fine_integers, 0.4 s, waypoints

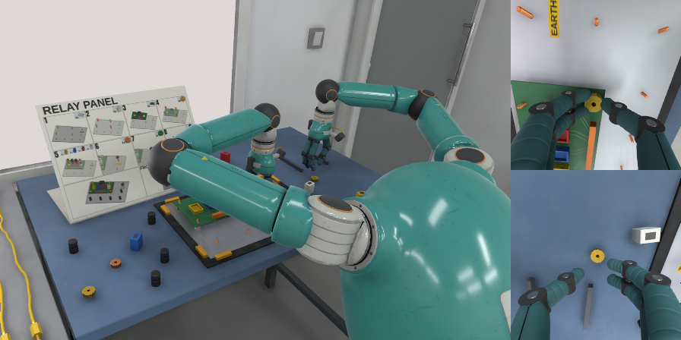R 512 -156 63, 1 0 -100, -18 98 0, 30, tips 0 -24 146, 12 23 147, -12 23 147. L 443 120 46, 1 0 -100, -100 -5 -1, 13, tips 0 15 145, 12 -15 146, -12 -16 146. Base. Camera -303 712 623, 70 -54 -46, -58 -81 8
51158,-15612,6264,-2829,31199,28,2994,0,-2427,14576,1151,2304,14691,-1152,2251,14667,44329,11994,4574,-22749,21574,-15,1284,0,1465,14486,1151,-1486,14628,-1151,-1572,14626,0,0,0

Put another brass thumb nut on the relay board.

51175,-15630,6323,-2825,31197,34,3148,0,-2394,14577,1152,2369,14708,-1151,2259,14679,44457,12031,4560,-11122,29357,14,0,0,-715,13341,1152,313,13861,-1151,383,13788,-33,-25,-1
